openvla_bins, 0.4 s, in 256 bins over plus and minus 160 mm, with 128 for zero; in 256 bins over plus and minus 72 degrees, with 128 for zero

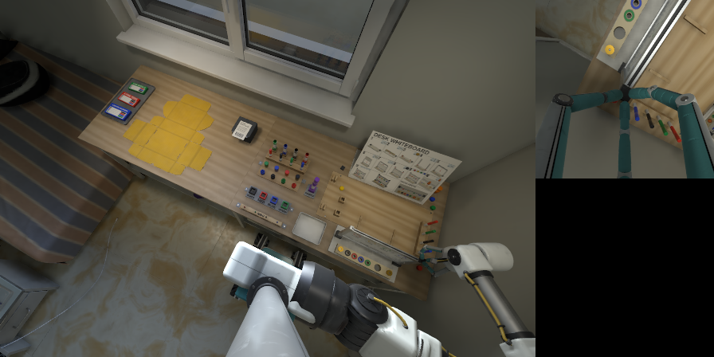R 631 328 943, 0 36 93, 42 -85 33, 10, tips 0 -10 200, 12 6 199, -10 6 200. Base. Camera 1255, -1 -36 -93

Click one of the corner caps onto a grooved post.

128 128 128 128 128 128 0 128 133 128 123 125 128 133 125 128 128 128 128
